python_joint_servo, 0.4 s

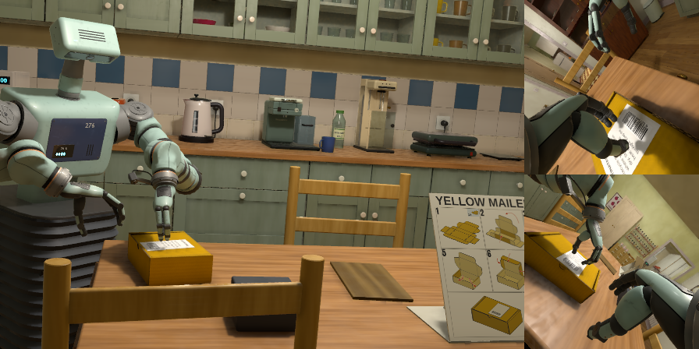R joints 46 66 -20 94 117 -61 -18, 595 -263 139, 20 27 -94, 57 75 34, 64, tips 13 1 105, 18 78 106, 3 78 105. L joints 73 12 -39 82 60 -95 48, 592 -81 94, 8 5 -100, -77 64 -2, 32, tips 13 -17 104, 18 -62 105, 3 -62 105. Torso joints 157. Base. Camera 1655 -1095 460, -60 78 -14, 78 62 8
right.servo_j([0.795, 1.159, -0.347, 1.646, 2.051, -1.068, -0.315])
right.gripper.move(0.064)
right.move_thumb(0.013, 0.001, 0.105)
right.move_index(0.018, 0.078, 0.106)
right.move_middle(0.003, 0.078, 0.105)
left.servo_j([1.266, 0.210, -0.689, 1.438, 1.043, -1.657, 0.841])
left.gripper.move(0.032)
left.move_thumb(0.013, -0.017, 0.104)
left.move_index(0.018, -0.062, 0.105)
left.move_middle(0.003, -0.062, 0.105)
torso.move(0.157)
base.move(0.000, 0.000, 0.000)

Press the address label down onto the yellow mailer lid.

right.servo_j([0.796, 1.158, -0.348, 1.646, 2.049, -1.068, -0.314])
left.servo_j([1.325, 0.222, -0.826, 1.416, 1.053, -1.577, 0.932])
left.gripper.move(0.033)
left.move_thumb(0.013, -0.017, 0.105)
